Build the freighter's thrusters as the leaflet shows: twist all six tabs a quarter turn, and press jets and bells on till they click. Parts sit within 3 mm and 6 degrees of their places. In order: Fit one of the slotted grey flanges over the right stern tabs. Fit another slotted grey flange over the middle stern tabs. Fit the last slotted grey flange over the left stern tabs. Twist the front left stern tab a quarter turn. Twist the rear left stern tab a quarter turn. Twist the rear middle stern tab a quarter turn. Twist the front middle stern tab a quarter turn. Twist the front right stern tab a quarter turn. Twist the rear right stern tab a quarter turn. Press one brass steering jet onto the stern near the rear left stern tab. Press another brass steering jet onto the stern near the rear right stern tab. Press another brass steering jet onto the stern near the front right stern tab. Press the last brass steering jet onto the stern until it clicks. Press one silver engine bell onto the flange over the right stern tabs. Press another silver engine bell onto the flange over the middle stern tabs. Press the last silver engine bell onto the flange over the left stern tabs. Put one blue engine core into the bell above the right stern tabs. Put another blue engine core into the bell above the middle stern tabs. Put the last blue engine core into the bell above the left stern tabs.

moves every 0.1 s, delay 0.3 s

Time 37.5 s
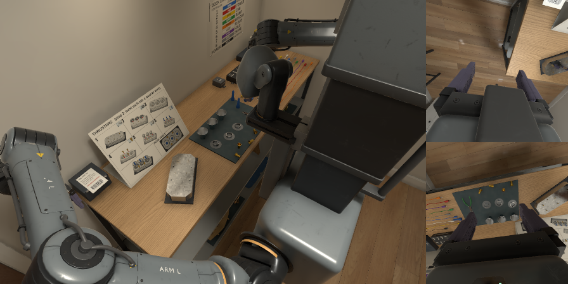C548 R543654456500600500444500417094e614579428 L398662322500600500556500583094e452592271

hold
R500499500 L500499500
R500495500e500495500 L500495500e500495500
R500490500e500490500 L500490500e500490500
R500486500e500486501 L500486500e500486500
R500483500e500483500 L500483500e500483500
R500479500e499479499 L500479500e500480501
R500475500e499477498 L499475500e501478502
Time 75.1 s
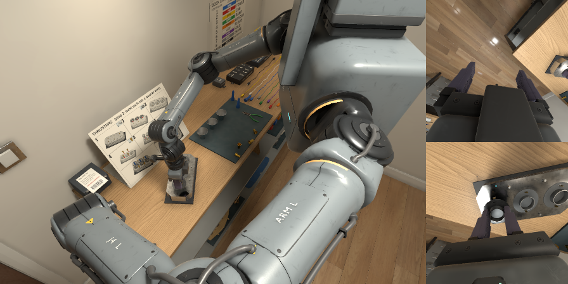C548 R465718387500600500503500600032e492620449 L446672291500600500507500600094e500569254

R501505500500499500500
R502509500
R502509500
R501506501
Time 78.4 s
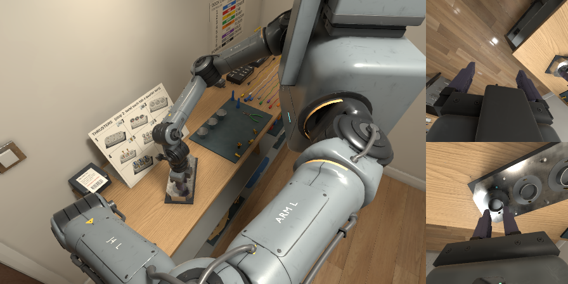C548 R470720386500600500529500596020e495624450 L446672291500600500507500600094e500569254

hold
hold
hold
R501502499
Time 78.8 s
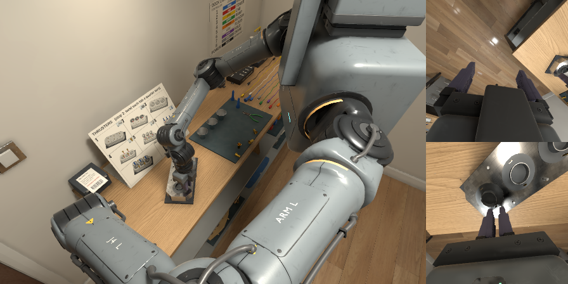C548 R474721385500600500552500585013e497628451 L446672291500600500507500600094e500569254

R501504499500500499500
R501506500500501499500
R500507500
R500506500
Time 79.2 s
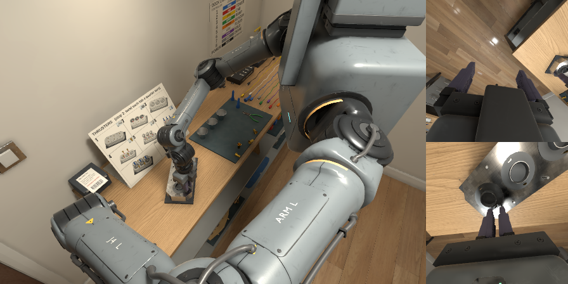C548 R474722385500600500552500585013e497628450 L446672291500600500507500600094e500569254

R500504500
R500502500
hold
hold
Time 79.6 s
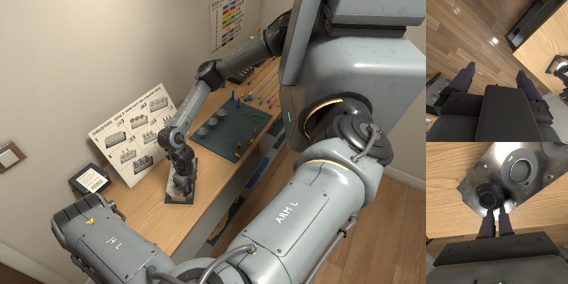C548 R474724385500600500553500585013e497629450 L446672291500600500507500600094e500569254

R500500500500500500487
hold
hold
hold
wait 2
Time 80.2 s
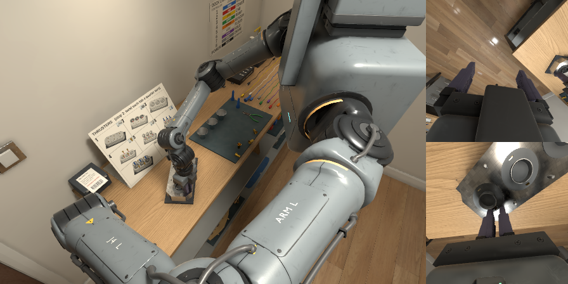C548 R474724385500600500553500585005e498629449 L446672291500600500507500600094e500569254

R500500500500499500500
R500500501500492500500
R501500501500486500500
R501500502500484500500
R501500502500483500500
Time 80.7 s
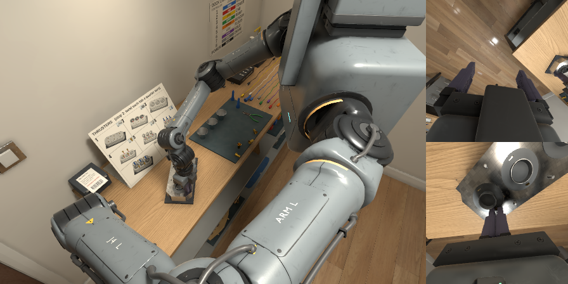C548 R474724385500600500551500586005e498629449 L446672291500600500507500600094e500569254

R500500502500483500500
R498500502500483500500
R498500502500483501500
R498500502500484501513
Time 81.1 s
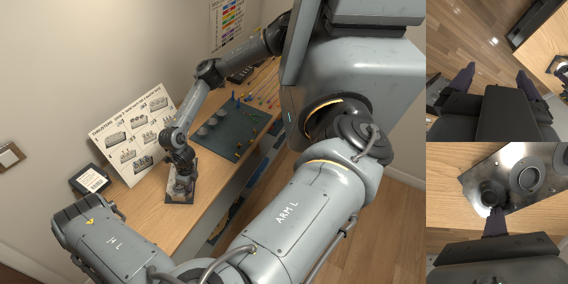C548 R475724386501600500525500597000e496627450 L446673291500600500507500600094e500569254

R498500501500490500500
hold
hold
hold
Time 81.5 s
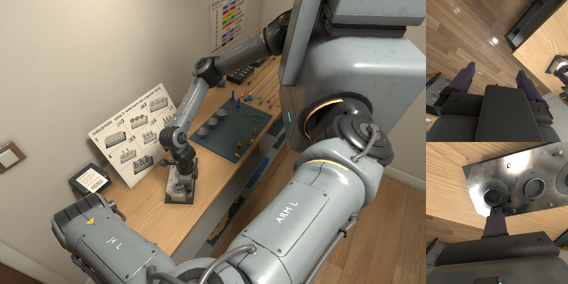C548 R475724387501600500504500600000e495625450 L446673291500600500507500600094e500569254

hold
R500499500
R500495500
R498491500500501500500
R494489501500505500500
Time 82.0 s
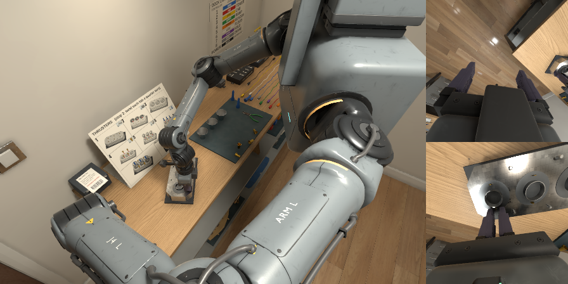C548 R474724387501600500503500600013e495625450 L446672291500600500507500600094e500569254

R490489501500509500500
R484494502500514500500
R480498502500517500500
R480500503500518500500
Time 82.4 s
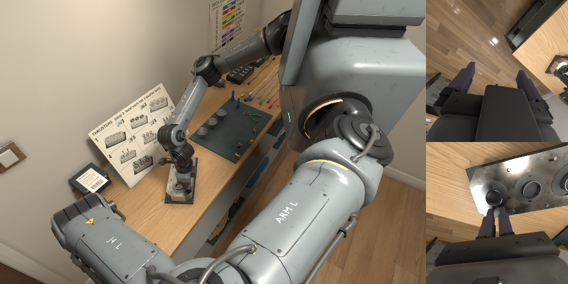C548 R473721387500600500509500600013e494623451 L446672291500600500507500600094e500569254

R480500503500518500500
R481501503501517500500
R482502502500516500500
R487503501500511500500
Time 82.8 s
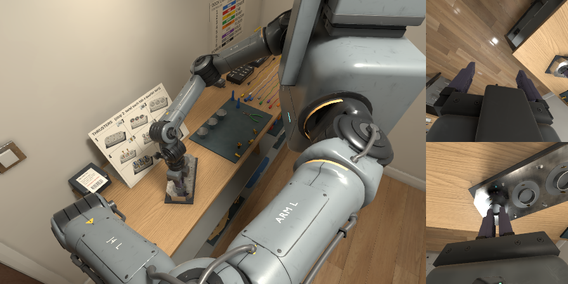C548 R464720388500600500533500594013e494623449 L446672291500600500507500600094e500569254

R493503501500506501500
R497501500500503501500
hold
hold
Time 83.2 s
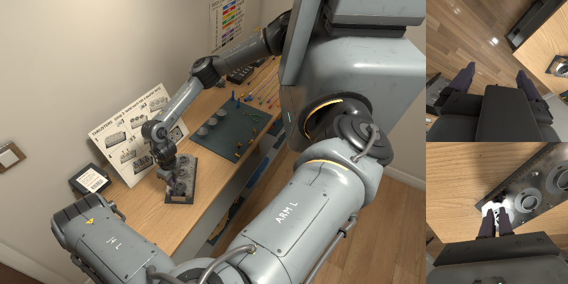C548 R458720389501600500551500586013e493623446 L446672291500600500507500600094e500569254

hold
R500503500
R499505499500499500500
R500506499
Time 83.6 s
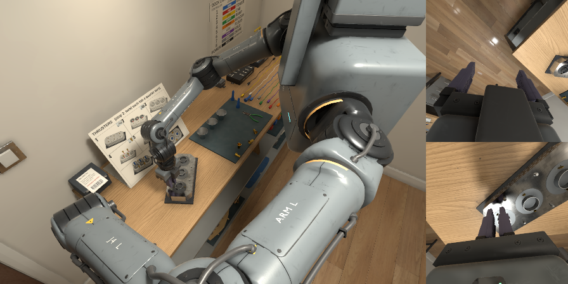C548 R457721389500600500553500585013e493623446 L446672291500600500507500600094e500569254

R500507500
R500506501
R500504500
hold
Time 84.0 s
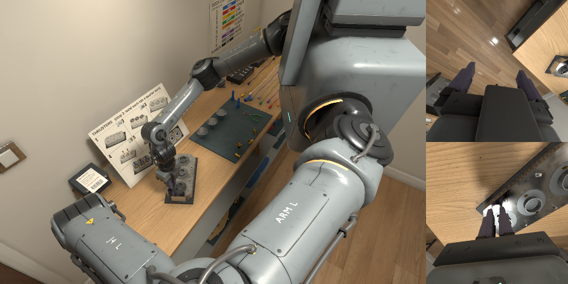C548 R457723388500600500552500585013e494624444 L446672291500600500507500600094e500569254

R500501500
R500500500500500500487
hold
hold
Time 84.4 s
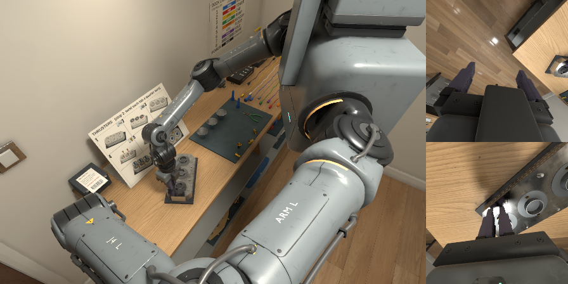C548 R457724389500600500552500585013e494625444 L446672291500600500507500600094e500569254

hold
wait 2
R500500500500499500500
R499500499500493500500
R499500499500486500500
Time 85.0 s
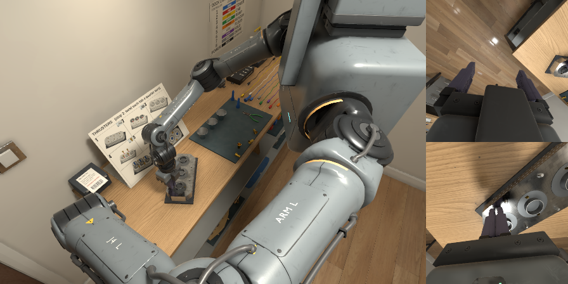C548 R457724389500600500552500585005e494625444 L446672291500600500507500600094e500569254

R500500498500483500500
R500500498500482500500
R500500498500483500500
R500500498500483500500
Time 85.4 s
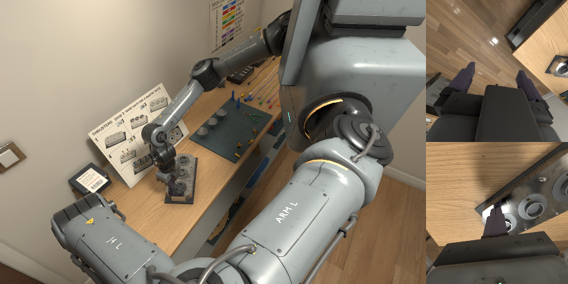C548 R456724388500600500540500592000e493623443 L446672291500600500507500600094e500569254

R500500498500483500500
R500500498500484500513
R500500499500490500500
hold
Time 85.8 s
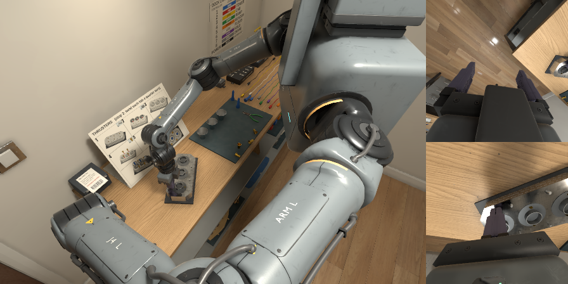C548 R456724388500600500515500599000e492622442 L446672291500600500507500600094e500569254

hold
hold
hold
hold
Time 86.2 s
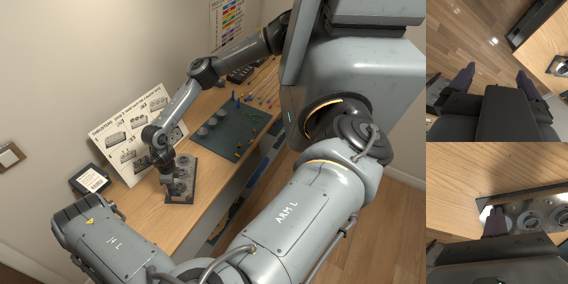C548 R456724387500600500503500600008e492621442 L446672291500600500507500600094e500569254

R500496500
R500491502500501500500
R500488507500505500500
R501489512500510500500
R501494518500514500500
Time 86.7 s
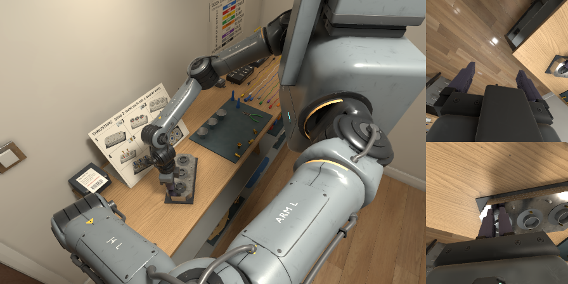C548 R456723387500600500503500600013e491621442 L446672291500600500507500600094e500569254

R501499522500517500500
R502500524500518500500e503500521
R502500523500518500500
R501501522500517500500
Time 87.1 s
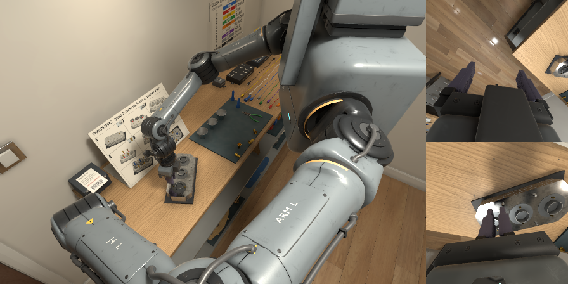C548 R457719393500600500520500598013e492620449 L446672291500600500507500600094e500569254

R502502520500515499500
R502503514500511499500
R500503508500506500500
hold
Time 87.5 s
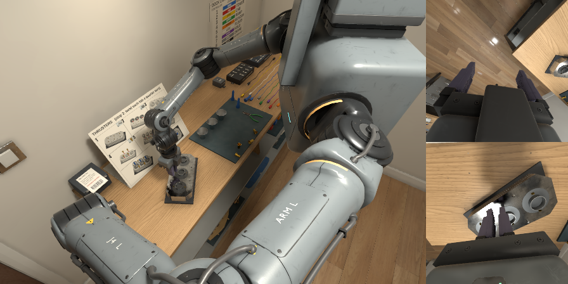C548 R457720404500600500547500588013e494621460 L446672291500600500507500600094e500569254

R500500501500501500500
R500500500
hold
hold
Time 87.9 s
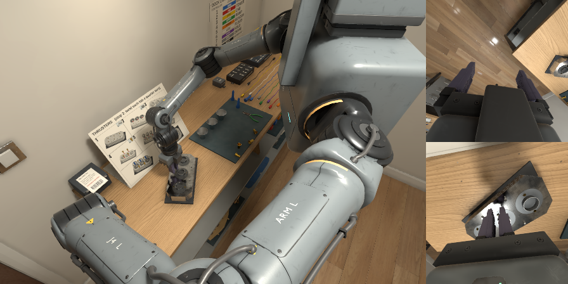C548 R457721406500600500552500585013e495621461 L446672291500600500507500600094e500569254

R500503500
R500505500
R500506500
R500507500
R500506500
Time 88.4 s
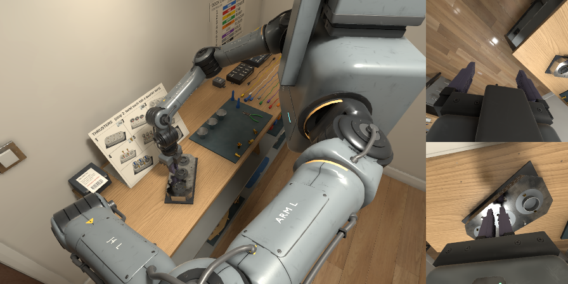C548 R457722407500600500553500585013e495622461 L446672291500600500507500600094e500569254

R500504500
R500502500
hold
R500500500500500501487
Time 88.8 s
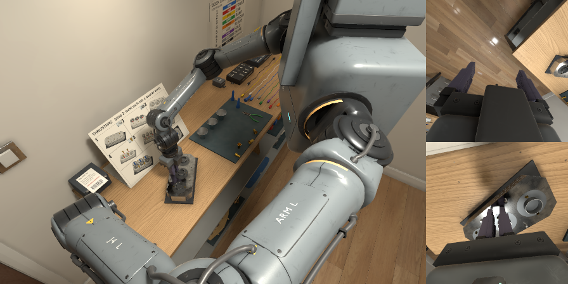C548 R457724407500600500552500585013e496623460 L446672291500600500507500600094e500569254

hold
hold
hold
hold
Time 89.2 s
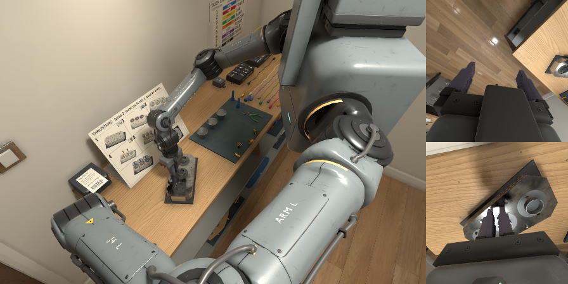C548 R457724407500600500552500585013e496623460 L446672291500600500507500600094e500569254

hold
R500500500500499500500
R500500499500493500500
R499500499500486499500
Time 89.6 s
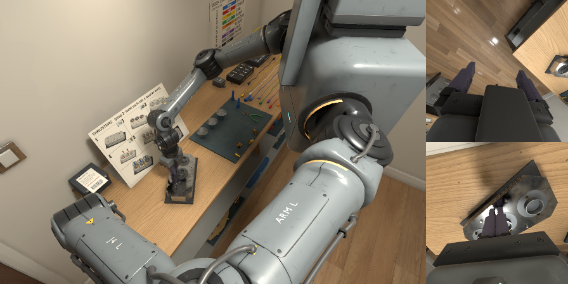C548 R457724407500600500553500585005e496623460 L446672291500600500507500600094e500569254

R499500499500483500500
R499500498500483500500
R499500498500483500500
R499500498500483500500
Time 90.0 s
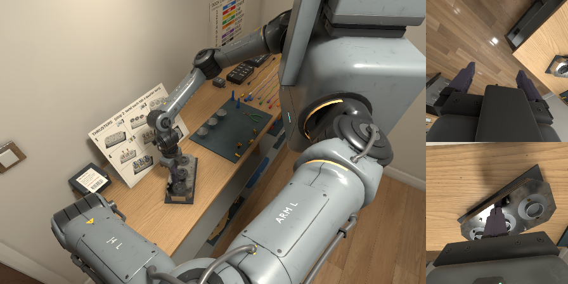C548 R457724406500600500540500592000e495622460 L446672291500600500507500600094e500569254

R499500498500483500500
R499500498500484500513
R499500499500490501500
hold
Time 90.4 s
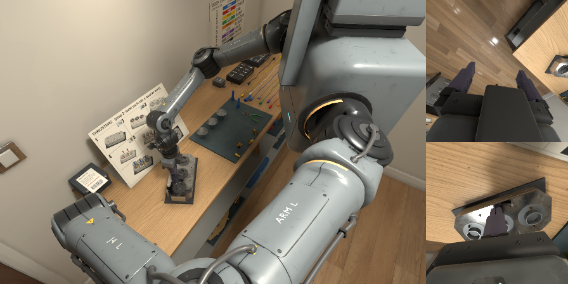C548 R457724406500600500515500599000e494620459 L446672291500600500507500600094e500569254

hold
hold
hold
R501499500
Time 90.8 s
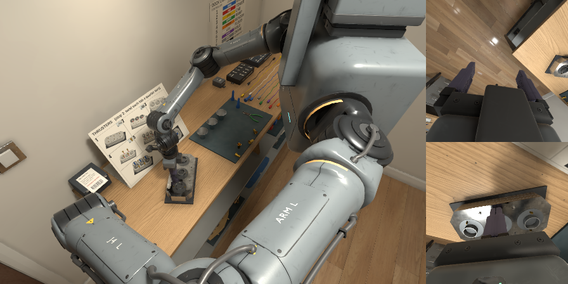C548 R457724405500600500503500600004e493619458 L446673291500600500507500600094e500569254

R501495500
R501491500500501500500
R505489499500505500500
R511490498500510499500
